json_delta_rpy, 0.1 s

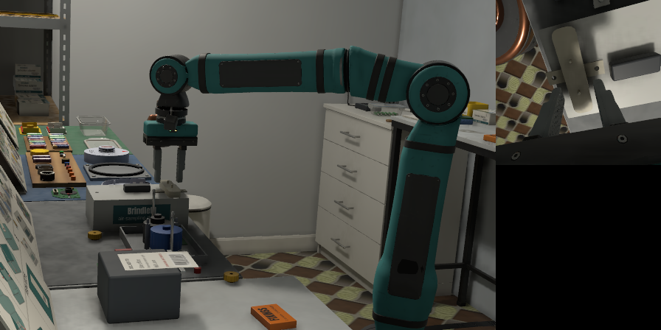R 514 -206 98, 0 0 -100, 99 10 0, 38. Base. Camera 708 1407 465, -22 -95 -20, -98 21 6

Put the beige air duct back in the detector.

{"arm": {"position": {"x": -0.1, "y": 0.3, "z": -2.0}}}
